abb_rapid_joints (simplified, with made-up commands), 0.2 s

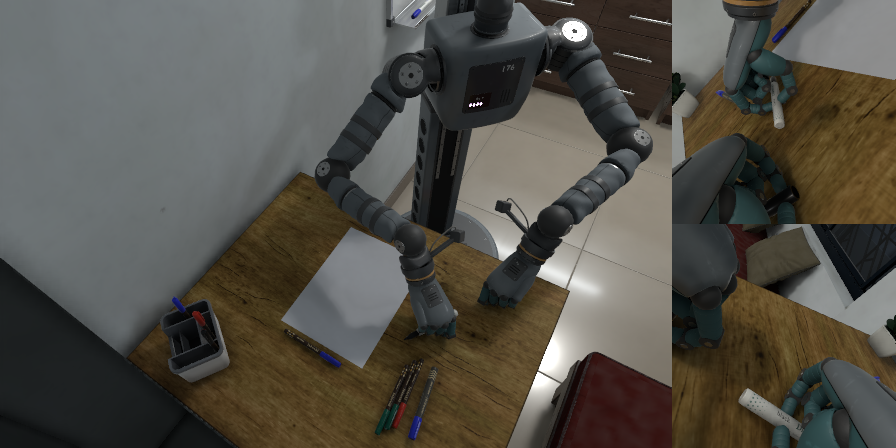R joints 35 50 -38 97 47 -61 18, 510 -240 746, 1 -1 -100, 97 23 1, 2, tips 19 34 106, 19 58 108, 6 45 62, -10 43 56, -22 42 51. L joints 69 13 -84 78 67 -49 3, 479 -96 751, 2 1 -100, -46 89 0, 3, tips 18 -34 106, 19 -58 108, 6 -45 63, -10 -43 56, -22 -42 51. Torso joints 623. Camera 885 -459 1656, -61 6 -79, 20 98 -8
T_ROB_R: MoveAbsJ [34.5,50.3,-38.2,97.4,46.5,-61.3,18.4], v10, fine, tool0;
T_ROB_R: g_MoveTo 2.1;
T_ROB_R: Set_thumb [18.8,34.5,106.2];
T_ROB_R: Set_index [19.4,57.9,107.8];
T_ROB_R: Set_middle [6.4,45.3,62.4];
T_ROB_R: Set_ring [-10.0,43.4,55.9];
T_ROB_R: Set_little [-22.1,41.8,51.2];
T_ROB_L: MoveAbsJ [69.0,12.8,-84.1,77.7,66.9,-49.4,2.7], v10, fine, tool0;
T_ROB_L: g_MoveTo 2.8;
T_ROB_L: Set_thumb [18.0,-33.6,106.0];
T_ROB_L: Set_index [18.8,-57.8,108.1];
T_ROB_L: Set_middle [6.1,-45.1,63.0];
T_ROB_L: Set_ring [-10.0,-43.1,55.8];
T_ROB_L: Set_little [-22.0,-41.9,50.8];
Set_torso [622.8];

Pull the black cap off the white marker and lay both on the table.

T_ROB_R: MoveAbsJ [34.5,50.2,-38.2,97.3,46.6,-61.3,18.3], v10, fine, tool0;
T_ROB_R: g_MoveTo 2.7;
T_ROB_R: Set_thumb [18.7,33.4,106.2];
T_ROB_R: Set_index [19.5,58.8,107.8];
T_ROB_R: Set_middle [6.4,44.9,62.7];
T_ROB_R: Set_ring [-10.3,42.8,56.0];
T_ROB_R: Set_little [-21.3,41.4,51.3];
T_ROB_L: MoveAbsJ [68.8,12.7,-84.2,77.5,66.8,-49.3,2.6], v20, fine, tool0;
T_ROB_L: g_MoveTo 3.5;
T_ROB_L: Set_thumb [18.0,-32.7,106.0];
T_ROB_L: Set_index [18.7,-58.8,108.2];
T_ROB_L: Set_middle [6.1,-44.4,62.6];
T_ROB_L: Set_ring [-10.3,-42.5,56.0];
T_ROB_L: Set_little [-21.6,-41.9,50.7];
